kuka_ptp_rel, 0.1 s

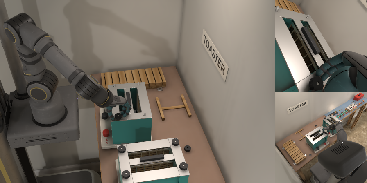R joints 15 -10 -35 125 36 55 -88, 333 -181 166, 0 0 -100, 94 33 0, 30, tips 13 18 105, 18 61 105, 3 61 105. Torso joints 531. Base. Camera 256 -1022 1009, 13 75 -65, 99 -17 0

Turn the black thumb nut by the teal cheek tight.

PTP_REL {A1 0.03, A2 -0.14, A3 0.11, A4 0.13, A5 -0.10, A6 -0.28, A7 0.41}
GRIP(21.5)
